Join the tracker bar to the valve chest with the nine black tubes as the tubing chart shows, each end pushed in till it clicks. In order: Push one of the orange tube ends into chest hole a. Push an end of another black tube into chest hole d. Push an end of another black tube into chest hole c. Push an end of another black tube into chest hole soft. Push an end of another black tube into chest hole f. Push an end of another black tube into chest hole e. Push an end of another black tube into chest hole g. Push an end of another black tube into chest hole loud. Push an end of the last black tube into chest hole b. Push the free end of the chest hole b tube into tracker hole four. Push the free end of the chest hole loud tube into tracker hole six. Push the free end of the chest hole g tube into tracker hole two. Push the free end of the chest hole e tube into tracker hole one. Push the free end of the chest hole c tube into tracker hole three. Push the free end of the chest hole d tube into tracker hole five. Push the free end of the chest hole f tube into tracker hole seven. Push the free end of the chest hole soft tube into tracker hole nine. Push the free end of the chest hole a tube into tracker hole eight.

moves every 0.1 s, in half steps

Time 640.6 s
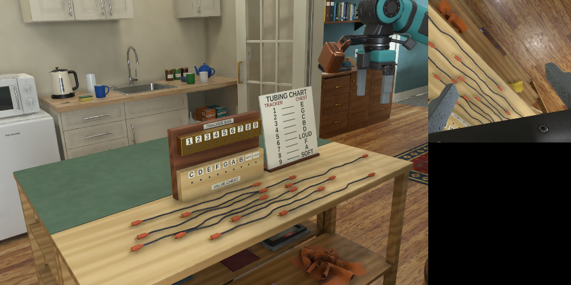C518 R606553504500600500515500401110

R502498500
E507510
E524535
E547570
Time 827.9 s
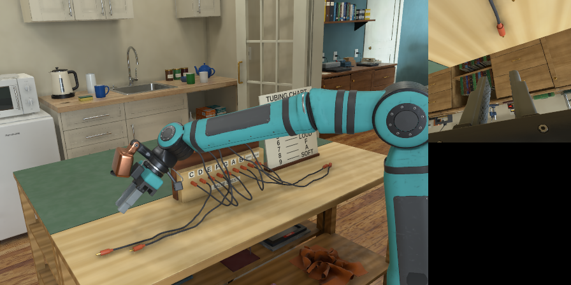C518 R431615471433567468543500410026

R463600457
R478576473
R490548485
hold
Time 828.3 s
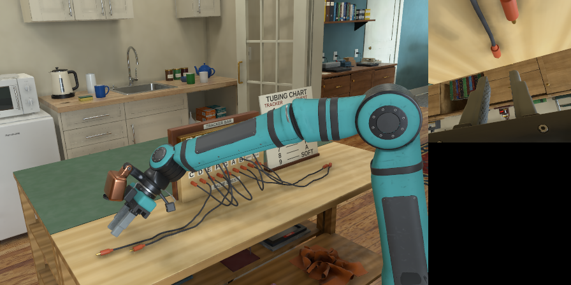C518 R427627467435567464548500412026

hold
hold
hold
R487526491
R474550486500502500500
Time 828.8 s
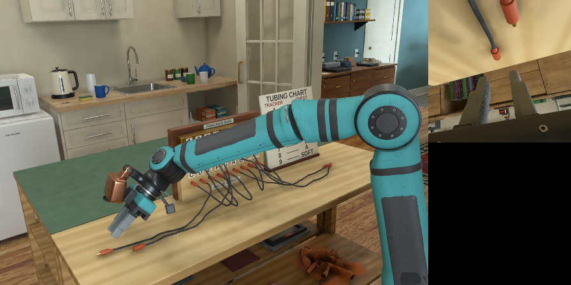C518 R427628467435567464548500412026

R465564481
R468558483502504501500
R481538485
R491524491
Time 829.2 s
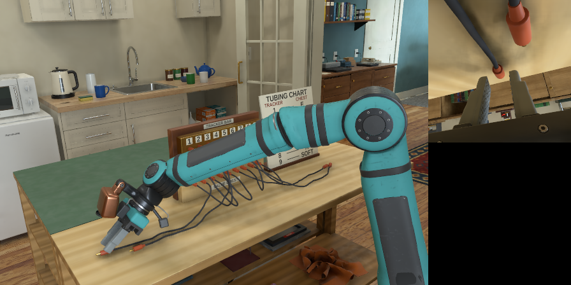C518 R422638464434567465547500412026

hold
hold
hold
hold
R501496498500500500474
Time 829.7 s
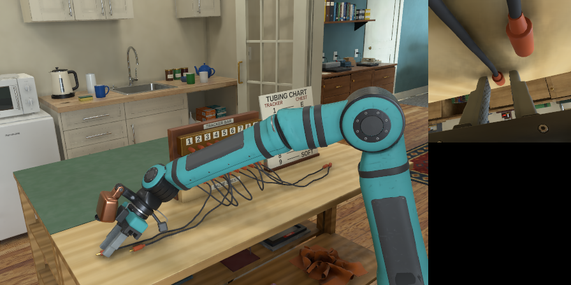C518 R421640464434567466546500411026

hold
hold
hold
R503494499
R503490499
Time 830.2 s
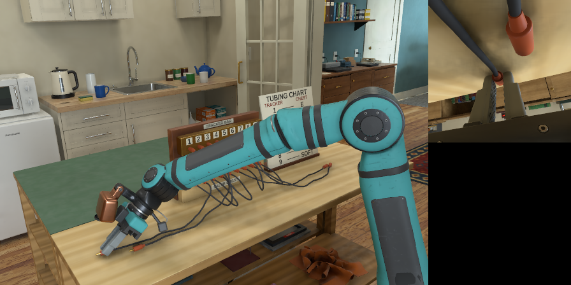C518 R421639464434567466546500411011

R507476499500502500500
R513456500500506500500
R531430505500514500500
R554406512500524500500
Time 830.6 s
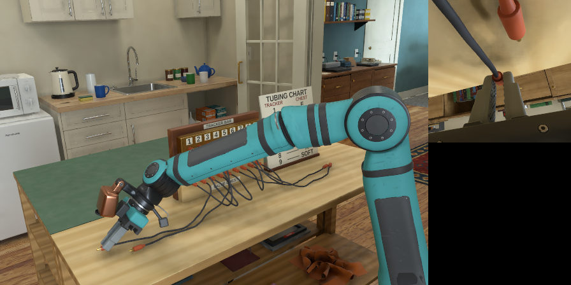C518 R422635464433567467544500410011

R582390523500534500500
R607382535500542500500
R625386549500548500500
R635396562500554500500
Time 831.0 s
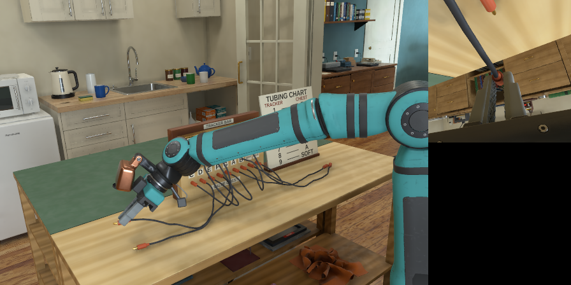C518 R436618469428567481526499403011

R640408572502558499500
R645418582502560498500
R645426592502562498500
R647434603502562500500
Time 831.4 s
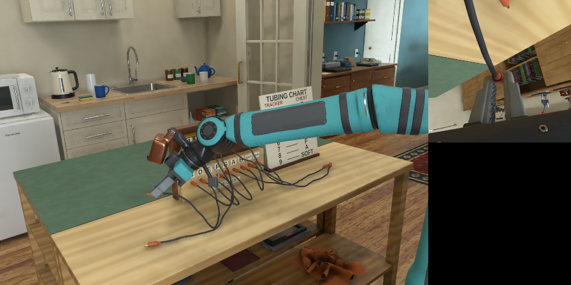C518 R458604481426567503495499400011

R646442611502564500500
R645448618502564500500
R642456627502564500500
R637462634501564498500
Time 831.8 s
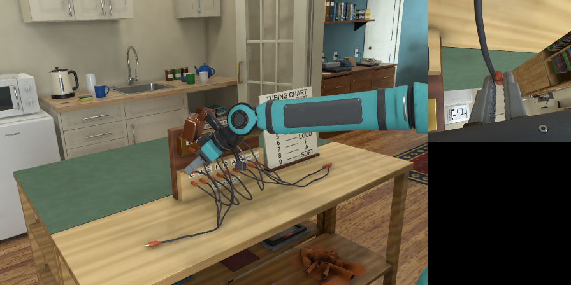C518 R480596498431567527463499407011

R632468641501564497500
R627474647501562497500
R618480656502558499500
R607486662502556499500
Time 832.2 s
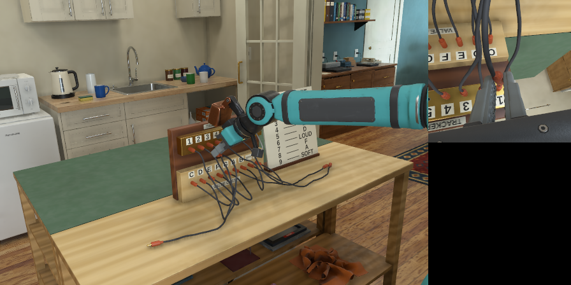C518 R499592520443567547436499424011

R588494664502548499500
R564504658501536499500
R540514638501522499500
R516520611
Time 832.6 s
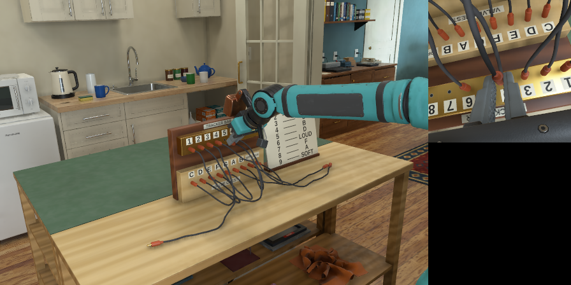C518 R510592544454567558421499439011

R501522577
R495514544
R497508520
hold
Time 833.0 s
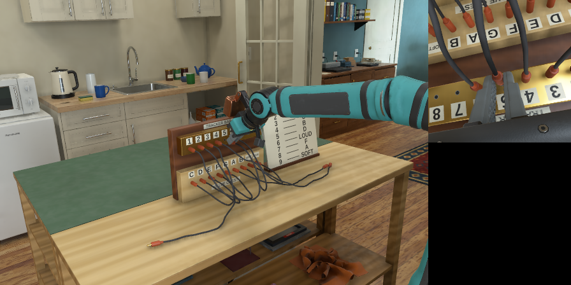C518 R510595554456567560420500441011

R502500501
hold
hold
hold
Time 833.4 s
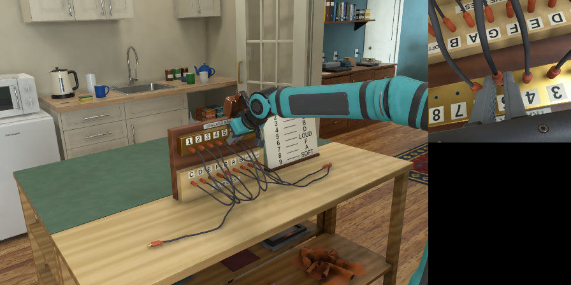C518 R510595554456567560420500441011

hold
R499498502
R497498508
R494498511
R493498512
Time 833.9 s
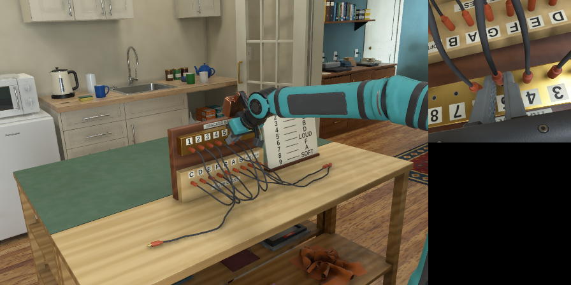C518 R509595555456567560420500441011

R493496512
R493496512
R493496512
R493496510
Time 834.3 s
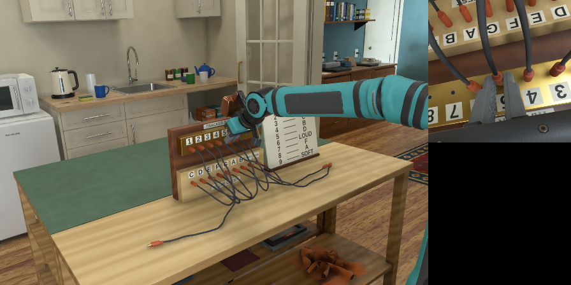C518 R508595557456567560420500441011

R493498510
R492498511
R491498513
R491498513
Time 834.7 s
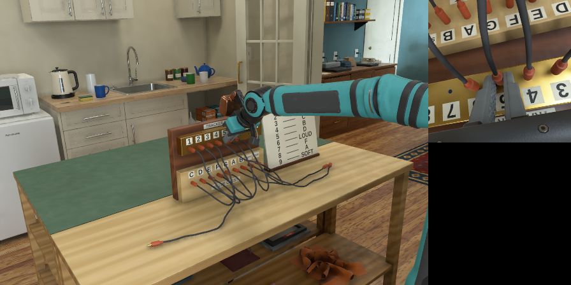C518 R507595559456567559419500441011

R492498511
R493498510502500501500
R498498503
R500498500
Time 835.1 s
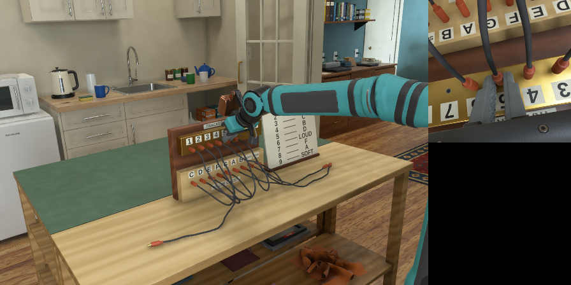C518 R506595560457568560419500441011

R501498498
hold
hold
R501498498500500500515
hold
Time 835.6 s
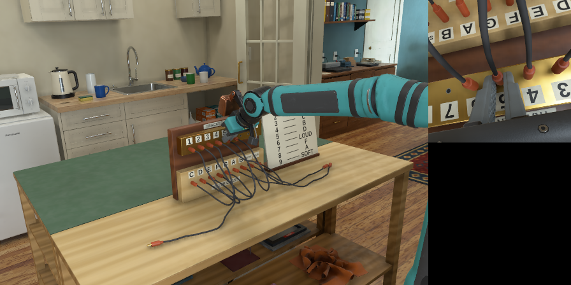C518 R506595560456567560419500441019

hold
hold
R505494496
R509488487
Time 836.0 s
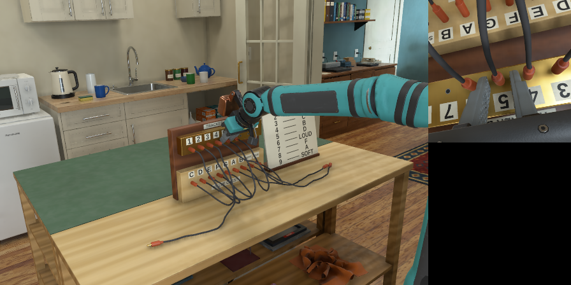C518 R506595560456567560419500441026

R516480475500496500500
R526472447502490501500
R535468419500480500500
R539474384500470500500
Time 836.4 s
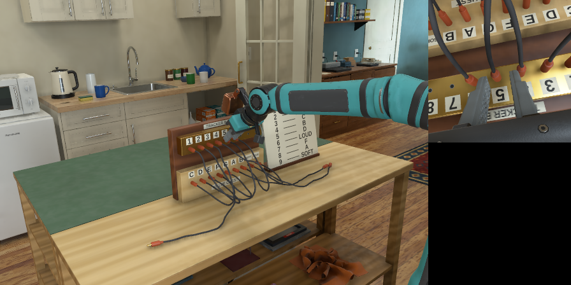C518 R510591552453567557423500436026

R540480356500460500500
R532494337500454500500
R523504328499448501500
R507518325499444501500
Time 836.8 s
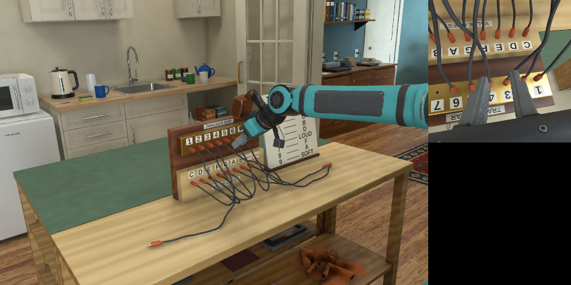C518 R514591527441567545440501420026

R496526323498442501500
R479536327500440500500
R464542329498440501500
R447550337497440499500
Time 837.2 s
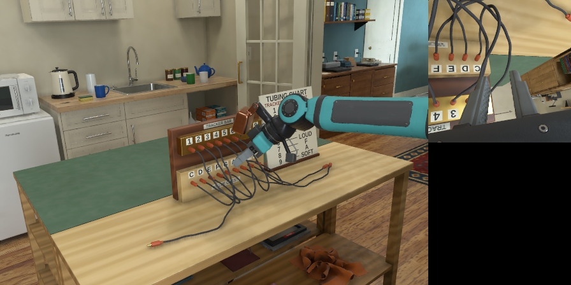C518 R511596501430567525467501406026

R431554347497440499500
R413560361498440499500
R396566376498440500500
R380570398498442500500
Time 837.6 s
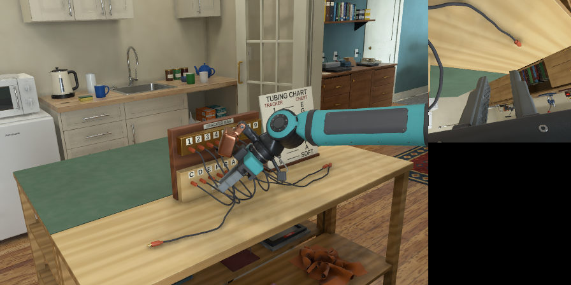C518 R498605480426567503497501400026

R366570418498446500500
R359572446498450500500
R354572470498454502500
R363572496498464502500
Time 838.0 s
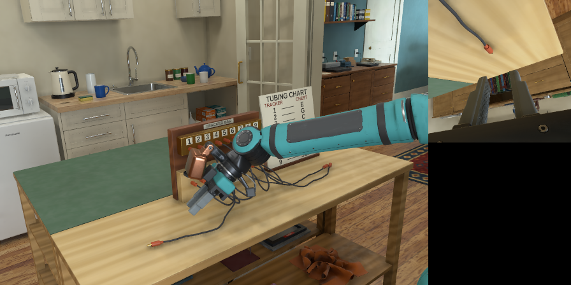C518 R479615471428568485521501402026

R377568513498476502500
R406562520
R434554520
R465538512
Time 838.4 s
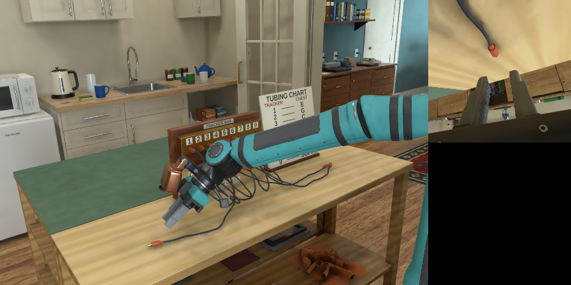C518 R461626474430567477531500405026

R484522505
hold
hold
hold
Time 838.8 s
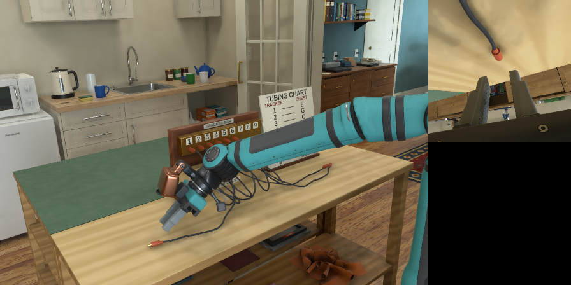C518 R460628474429567477531500405026

hold
R485524493500496500500
R470548488500494500500
R461562485500492500500
R465556486
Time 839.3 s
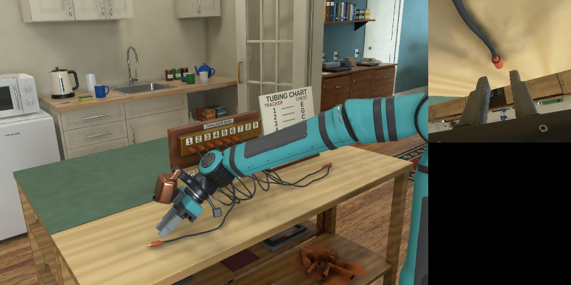C518 R456634473430567475533500406026

R478538490500496500500
R489522494
hold
hold
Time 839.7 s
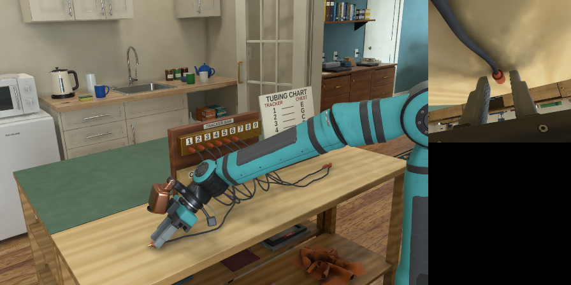C518 R453639472431567474535500406026

hold
hold
R503498499500500500474
hold
hold
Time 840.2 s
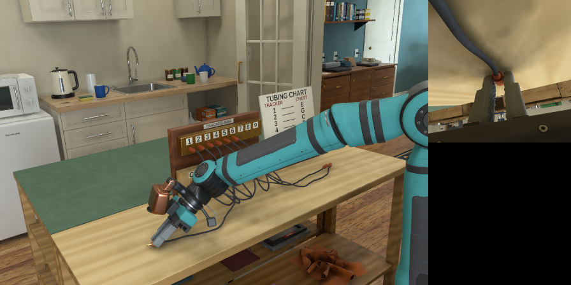C518 R453639472431567474535500406012

hold
R501494498
R501490498
R504476500
R510456502501504503500
